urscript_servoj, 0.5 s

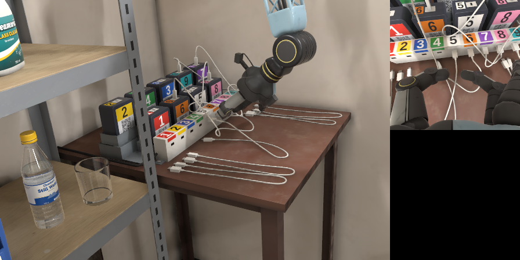R joints 27 75 0 121 -12 -62 90, 615 -220 77, 70 -15 -69, -27 -96 -7, 23, tips 0 -24 158, 30 124 157, 0 22 160, -30 125 157. Torso joints 819. Base. Camera 191 822 484, 43 -82 -37, -90 -43 -9
servoj([0.4683, 1.3175, 0.0067, 2.1182, -0.2032, -1.0892, 1.5726])
rq_move(216)
set_thumb([0.000, -0.024, 0.158])
set_index([0.030, 0.124, 0.157])
set_middle([0.000, 0.022, 0.160])
set_ring([-0.030, 0.125, 0.157])
set_torso([0.819])
set_base([0.000, 0.000, 0.0000])

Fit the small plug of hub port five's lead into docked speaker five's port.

servoj([0.2548, 1.2098, -0.0457, 2.1226, 0.1315, -0.6858, 1.5137])
set_thumb([0.000, -0.025, 0.157])
set_torso([0.821])
set_base([0.000, 0.000, 0.0001])
